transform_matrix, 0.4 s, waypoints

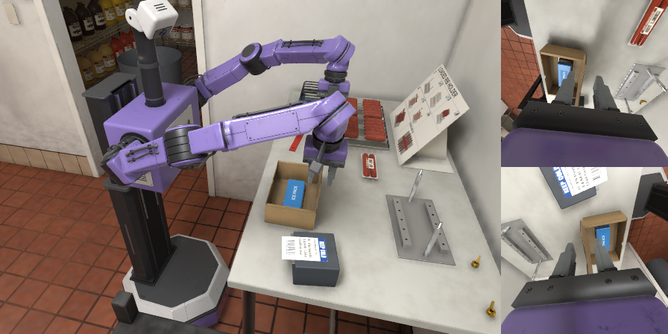R 624 -207 239, -2 21 -98, -100 -6 0, 36. L 611 114 237, 1 -21 -98, 100 6 0, 36. Base. Camera 642 -905 774, -22 77 -60, 96 28 1
right matrix: 0.054 -0.998 -0.016 0.624 -0.976 -0.057 0.210 -0.207 -0.211 0.004 -0.978 0.239; gripper: 0.036
left matrix: -0.058 0.998 0.011 0.611 0.977 0.059 -0.206 0.114 -0.207 -0.001 -0.978 0.237; gripper: 0.036
base: 0.000 0.000 0.000

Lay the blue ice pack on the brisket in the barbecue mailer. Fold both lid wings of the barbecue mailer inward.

right matrix: 0.053 -0.999 -0.009 0.627 -0.977 -0.054 0.208 -0.198 -0.208 -0.002 -0.978 0.188
left matrix: -0.057 0.998 0.011 0.612 0.977 0.058 -0.206 0.101 -0.207 -0.001 -0.978 0.187
